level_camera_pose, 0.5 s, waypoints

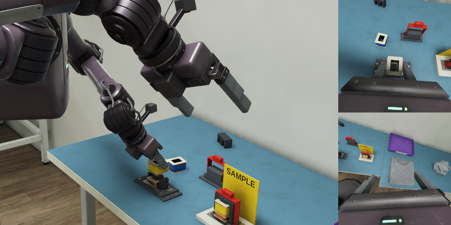R 79 267 739, 62 73 29, 69 -33 -65, 110. L -13 622 1243, 49 78 39, 62 0 -78, 42. Base. Camera 709, 1 35 93, 100 -3 0
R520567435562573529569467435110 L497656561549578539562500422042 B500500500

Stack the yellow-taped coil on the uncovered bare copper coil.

R519567435562573529569467435110 L496657561548579538562500422036
